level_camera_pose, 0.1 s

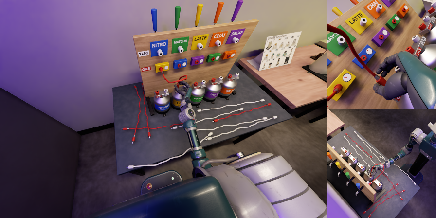R 95 495 521, -59 1 81, 80 -10 59, 22, tips 15 28 124, 24 65 125, 7 65 125, -10 41 66, -21 39 59. Base. Head -16 56. Camera 720, 0 83 56, 100 0 0
R524624380441501581580490559022t500500500i500500500m500500500r500500500l500500500 B500500500 E500500

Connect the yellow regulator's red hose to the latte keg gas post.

R524624380441501581580490559013t500504500i500496500m500496500l499500500
